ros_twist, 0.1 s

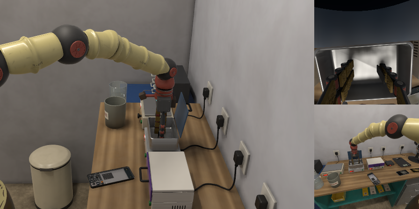R 643 468 80, -1 0 -100, -3 -100 0, 63. Camera 487 -725 811, 10 89 -45, 99 -8 6

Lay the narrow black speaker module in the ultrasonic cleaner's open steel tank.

twist: {linear: {x: 0.000, y: 0.001, z: 0.071}, angular: {x: 0.00, y: 0.00, z: 0.00}}
gripper: {position: 0.064}
